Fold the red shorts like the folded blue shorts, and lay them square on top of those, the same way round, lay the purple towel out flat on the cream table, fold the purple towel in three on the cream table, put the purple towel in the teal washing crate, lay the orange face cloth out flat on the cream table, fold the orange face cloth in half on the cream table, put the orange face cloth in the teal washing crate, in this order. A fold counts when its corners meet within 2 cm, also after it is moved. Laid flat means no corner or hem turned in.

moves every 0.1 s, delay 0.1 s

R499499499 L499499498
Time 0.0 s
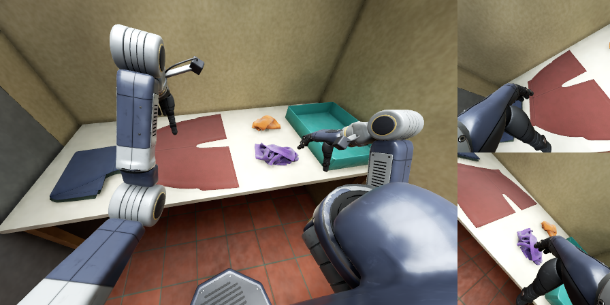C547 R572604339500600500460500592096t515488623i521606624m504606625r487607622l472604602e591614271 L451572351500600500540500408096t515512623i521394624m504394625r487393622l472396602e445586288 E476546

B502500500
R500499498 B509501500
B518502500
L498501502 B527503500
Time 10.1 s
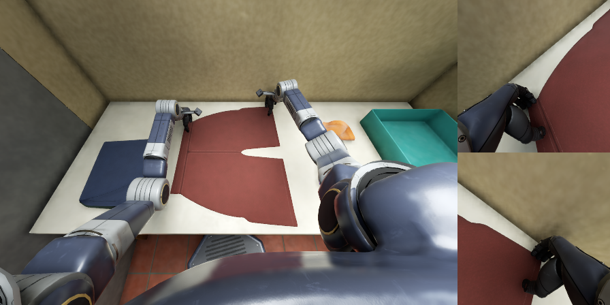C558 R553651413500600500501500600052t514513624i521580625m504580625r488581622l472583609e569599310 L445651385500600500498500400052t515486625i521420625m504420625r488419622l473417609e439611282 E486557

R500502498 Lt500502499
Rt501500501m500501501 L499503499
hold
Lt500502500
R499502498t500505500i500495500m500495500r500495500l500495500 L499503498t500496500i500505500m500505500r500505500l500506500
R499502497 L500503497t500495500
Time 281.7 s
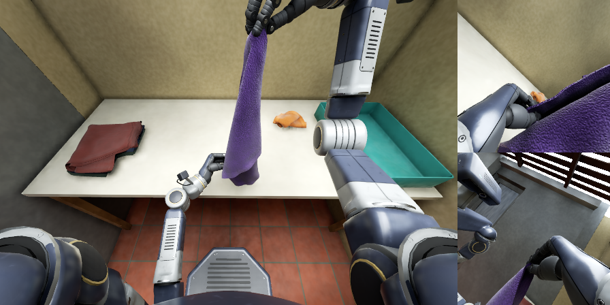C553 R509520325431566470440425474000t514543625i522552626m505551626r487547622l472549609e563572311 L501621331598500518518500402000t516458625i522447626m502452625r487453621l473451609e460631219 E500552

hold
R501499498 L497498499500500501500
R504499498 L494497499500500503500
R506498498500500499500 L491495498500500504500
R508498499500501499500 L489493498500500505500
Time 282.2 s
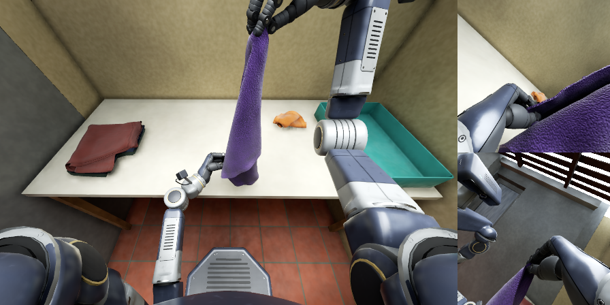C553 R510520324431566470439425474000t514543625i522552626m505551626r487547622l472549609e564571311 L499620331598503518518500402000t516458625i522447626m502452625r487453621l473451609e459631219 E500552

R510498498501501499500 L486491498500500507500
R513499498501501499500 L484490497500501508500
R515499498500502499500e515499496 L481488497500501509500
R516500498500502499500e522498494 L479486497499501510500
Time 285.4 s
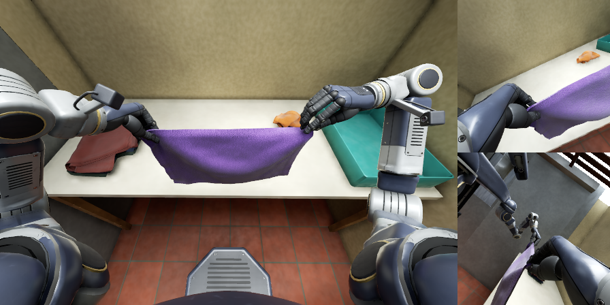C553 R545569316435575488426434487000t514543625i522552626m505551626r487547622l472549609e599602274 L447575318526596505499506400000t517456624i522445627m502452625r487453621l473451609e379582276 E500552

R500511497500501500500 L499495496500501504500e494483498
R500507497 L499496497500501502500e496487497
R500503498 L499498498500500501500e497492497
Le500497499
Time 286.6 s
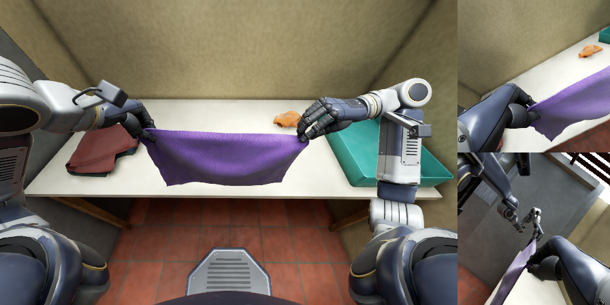C553 R545574315435575489426434488000t514543625i522552626m505551626r487547622l472549609e599605271 L446574317521598505498505400000t517455624i522445627m502452625r487453621l473451609e377576275 E500552

hold
hold
hold
hold
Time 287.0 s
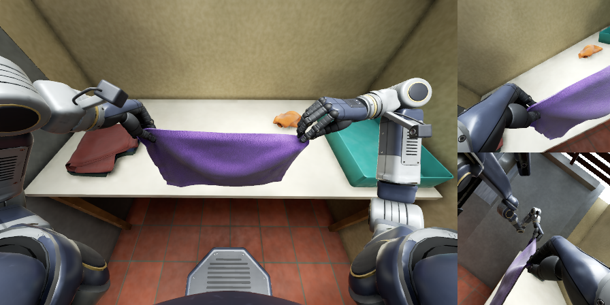C553 R545574315435575489426434488000t514543625i522552626m505551626r487547622l472549609e599605271 L446574317521598505498505400000t517455624i522445627m502452625r487453621l473451609e377576275 E500552

hold
hold
hold
hold
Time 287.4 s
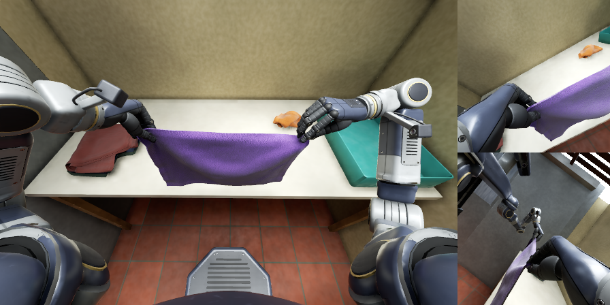C553 R545574315435575489426434488000t514543625i522552626m505551626r487547622l472549609e599605271 L446574317521598505498505400000t517455624i522445627m502452625r487453621l473451609e377576275 E500552

hold
hold
hold
hold
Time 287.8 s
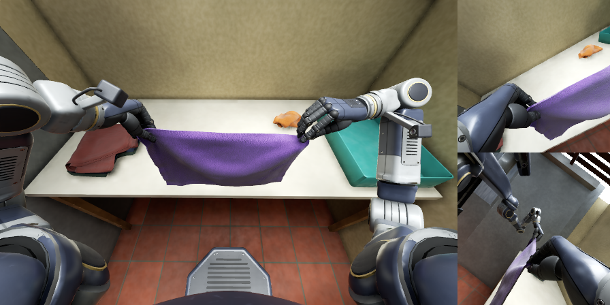C553 R545574315435575489426434488000t514543625i522552626m505551626r487547622l472549609e599605271 L446574317521598505498505400000t517455624i522445627m502452625r487453621l473451609e377576275 E500552

hold
hold
hold
hold
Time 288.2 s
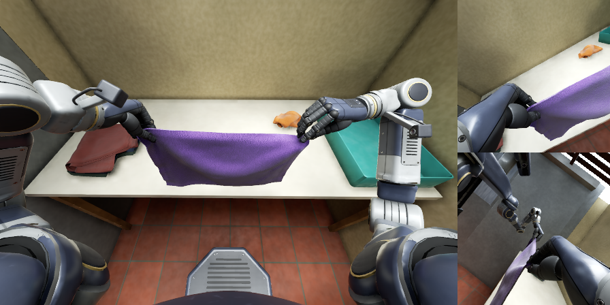C553 R545574315435575489426434488000t514543625i522552626m505551626r487547622l472549609e599605271 L446574317521598505498505400000t517455624i522445627m502452625r487453621l473451609e377576275 E500552

hold
R500502499 L500502499e499498497
R500505499500501500500 L500504499499500501500e496496495
R500507500 L499507499e496498493
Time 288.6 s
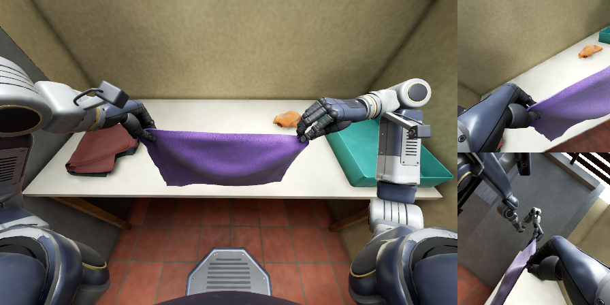C553 R545575315435575489426434489000t514543625i522552626m505551626r487547622l472549609e599605271 L446575317520598504498505400000t517455624i522445627m502452625r487453621l473451609e376575273 E500552

R500509501501501500500 L499510500499500501500e496499491
R500512502e502502493 L499513501498500501500e495498489
R501514503500501500500e505500491 L500514502e494497488
R501516504500502500500e502503493 L499516504498500501500e497501491
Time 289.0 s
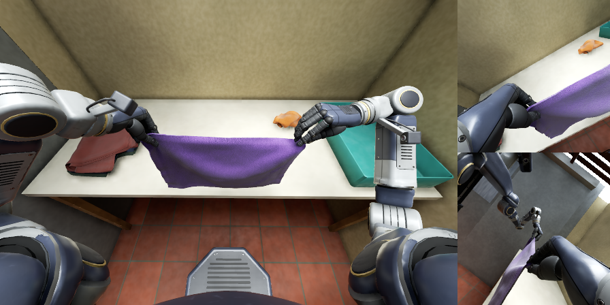C553 R546581316434575490426434489000t514543625i522552626m505551626r487547622l472549609e599607268 L446581318519598502498502400000t517455624i522445627m502452625r487453621l473451609e374575269 E500552

R501517506500503500500e498506495 L499518505497500501500e500507497
R500517508 L499519506497500501500
R500516509500502500500 L500517507498500502500
R500515510500502500500 L500516509498500502500
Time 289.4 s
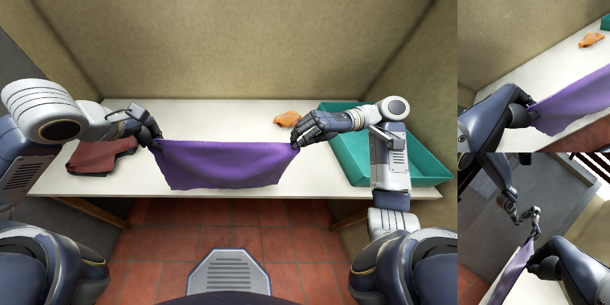C553 R546588320434575492426433492000t514543625i522552626m505551626r487547622l472549609e597609266 L446589321516599497498498400000t517455624i522445627m502452625r487453621l473451609e374578268 E500552

R500514512500502500500 L500515510498500501500
R500513514500502500500 L500514512498500501500
R500512515 L500513515497500502500
R500512515501502500500 L500513516497500502500
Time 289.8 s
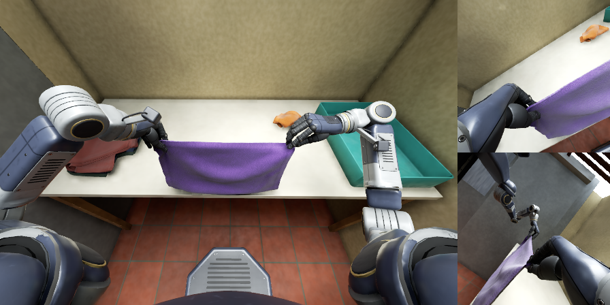C553 R546595327433574494426433494000t514543625i522552626m505551626r487547622l472549609e596610269 L446596326514599493498493400000t517455624i522445627m502452625r487453621l473451609e376580271 E500552

R500513514501503500500 L501512516498500501500
R500513513 L501512515498500501500e504500508
R500513514500502500500 L500513514498500502500e504499508
R501513514500502500500 L500513515498500501500e504501508
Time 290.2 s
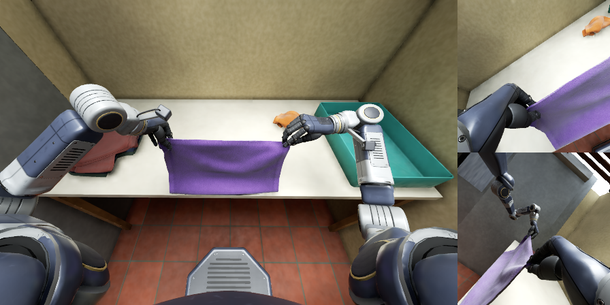C553 R546601334433574496426433496000t514543625i522552626m505551626r487547622l472549609e594610271 L446602334512599489498489401000t517455624i522445627m502452625r487453621l473451609e378581274 E500552

R500513514500502500500 L500513515497500501500e506504510
R500512514500503500500 L500513515497500502500e509508512
R500512513 L500513514498500502500
R500513513500502500500 L500513514498500501500
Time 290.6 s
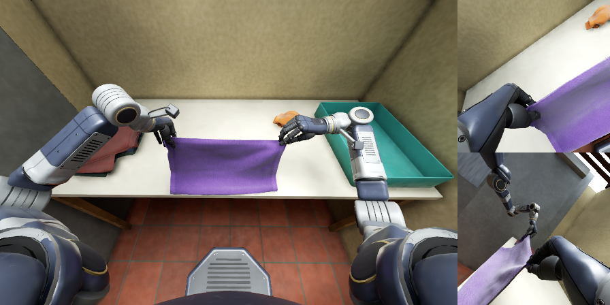C553 R546608341433574498426433498000t514543625i522552626m505551626r487547622l472549609e593609273 L446609341509598484498484401000t517455624i522445627m502452625r487453621l473451609e382583279 E500552

R500513514500502500500 L500513514498500501500
R500512514501502500500e499494509 L500513514498500501500
R500512514501502500500 L500513515498501501500
R500513514500503500500 L500513515498501502500
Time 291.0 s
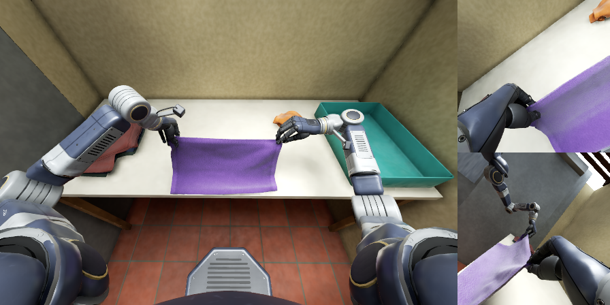C553 R546613347432574500426432500000t514543625i522552626m505551626r487547622l472549609e592607277 L446614347508598481498481402000t517455624i522444627m502452625r487453621l473451609e385584282 E500552

R500513514 L500513514498500502500
R501511512500502500500 L500512513498499501500
R500509510 L500510511498500501500
R500508508500502500500 L500508508498500501500
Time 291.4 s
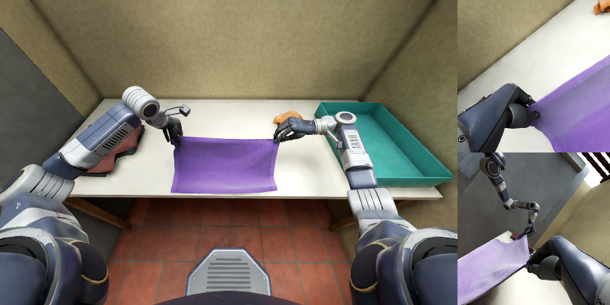C553 R546618353432573501427432502000t514543625i522552626m505551627r487547622l472549609e590605281 L446620353506597477498477403000t517455624i522444627m502452625r487453621l473451609e388584286 E500552

R500506507 L500506507
R500504505 L500504505
R500502503 L500503503500500501500
hold
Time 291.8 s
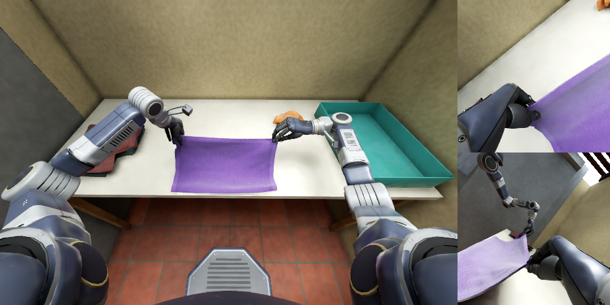C553 R546621356432573502427432503000t514543625i522552626m505551627r487547622l472549609e589604283 L447622356505597476498476403000t517455624i522444627m502452625r487453621l473451609e390585288 E500552

L500500500500500500500
L500499499
hold
hold
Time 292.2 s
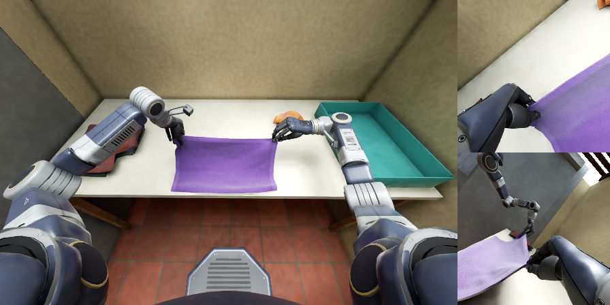C553 R546621356432573502427432503000t514543625i522552626m505551627r487547622l472549609e589604283 L447623356505597476498476403000t517455624i522444627m502452625r487453621l473451609e390585288 E500552

hold
R499500499
R499499499
hold
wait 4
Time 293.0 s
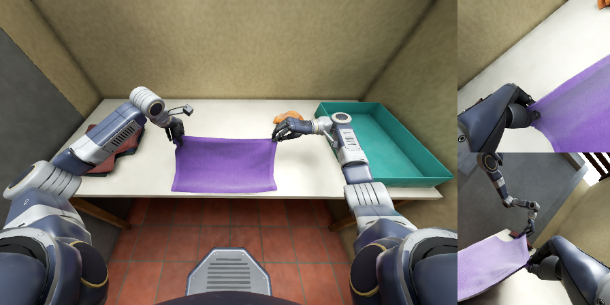C553 R546621356432573502427432503000t514543625i522552626m505551627r487547622l472549609e589604283 L447623356505597476498476403000t517455624i522444627m502452625r487453621l473451609e390585288 E500552

B501500500
B508500500
B519500500
B531500500
B538500500
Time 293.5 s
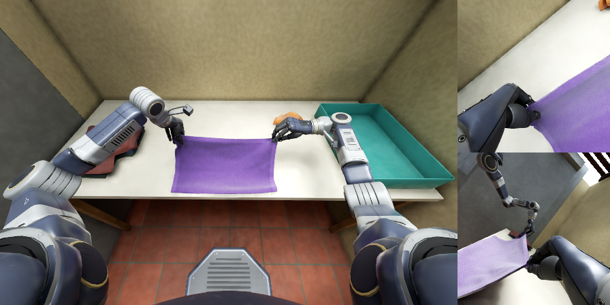C552 R546620357432573503427432503000t514543625i522552626m505551627r487547622l472549609e589604288 L447622358505597476498476403000t517455624i522444627m502452625r487453621l473451609e390585293 E500552

B537500500
B530500500
B518500500
hold
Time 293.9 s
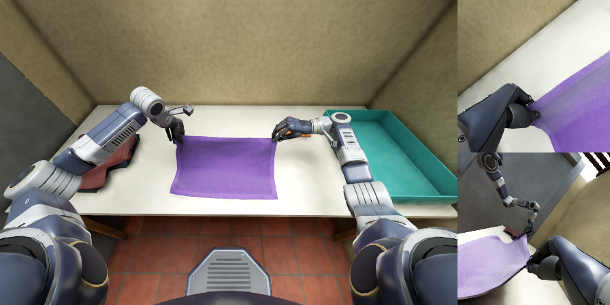C553 R546621355432573502427432503000t514543625i522552626m505551627r487547622l472549609e589604281 L447623355505597475498475403000t517455624i522444627m502452625r487453621l473451609e390585286 E500552

R500497494
hold
hold
hold
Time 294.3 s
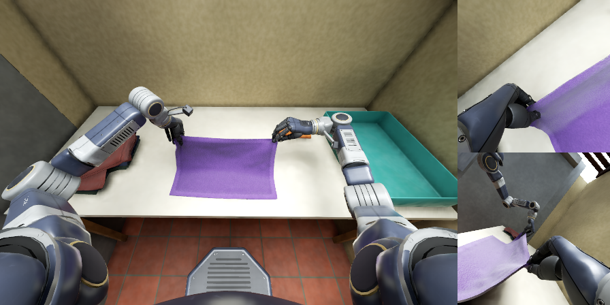C553 R546620357432573503427432503000t514543625i522552626m505551627r487547622l472549609e589604284 L447622357505597476498476403000t517455624i522444627m502452625r487453621l473451609e390585289 E500552

hold
hold
hold
hold
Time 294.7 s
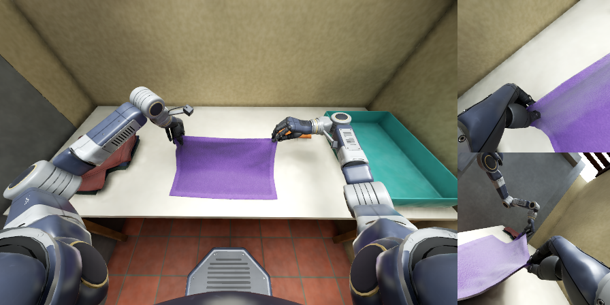C553 R546621356432573502427432503000t514543625i522552626m505551627r487547622l472549609e589604283 L447623356505597476498476403000t517455624i522444627m502452625r487453621l473451609e390585288 E500552

hold
hold
R500499499 L500500499
R500499497 L500499497 B501500500
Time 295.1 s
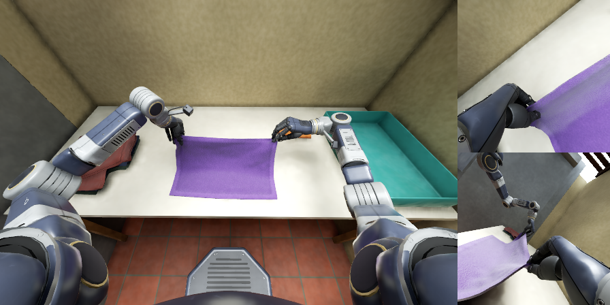C553 R546621356432573502427432503000t514543625i522552626m505551627r487547622l472549609e589604283 L447623356505597476498476403000t517455624i522444627m502452625r487453621l473451609e390585288 E500552

R500499494 L500499495 B503500500
R500499493 L500499493 B506500500
R501499493 L501500492 B508501500
R501500491 L501500491 B509501500
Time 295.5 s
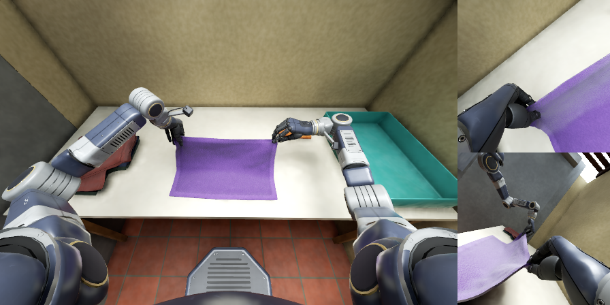C553 R546621355432573503427432503000t514543625i522552626m505551627r487547622l472549609e589606282 L447622355505597476498476403000t517455624i522444627m502452625r487453621l473451609e389586288 E500552

R500500489 L500500489 B510501500
R501499486 L500499487 B512501500
R501499485 L501499486 B513501500
R501500485 L501500485 B514501500
